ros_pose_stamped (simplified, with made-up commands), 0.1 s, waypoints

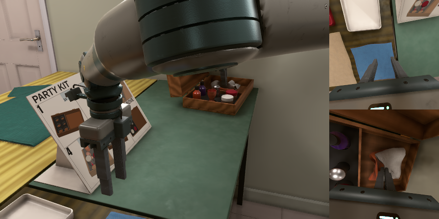R 540 -642 65, -3 -36 -93, -6 -93 36, 4. L 568 394 152, 0 0 -100, 2 -100 0, 50. Base. Camera 240 854 558, 37 -84 -39, -92 -39 -3
right_pose: {position: {x: 0.5405, y: -0.6417, z: 0.0653}, orientation: {x: 0.982, y: -0.032, z: -0.007, w: 0.185}}
right_gripper: {position: 0.0037}
left_pose: {position: {x: 0.5685, y: 0.3935, z: 0.1515}, orientation: {x: -1.000, y: -0.010, z: 0.001, w: 0.002}}
left_gripper: {position: 0.0503}
base: {forward: 0.0000, left: 0.0000, turn_left: 0.000}

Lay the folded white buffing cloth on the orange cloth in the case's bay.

right_pose: {position: {x: 0.5425, y: -0.6174, z: 0.0369}, orientation: {x: 0.990, y: -0.033, z: -0.005, w: 0.139}}
right_gripper: {position: 0.0054}
left_pose: {position: {x: 0.5682, y: 0.3942, z: 0.1512}, orientation: {x: -1.000, y: -0.011, z: 0.001, w: 0.001}}
base: {forward: -0.0002, left: 0.0001, turn_left: 0.001}
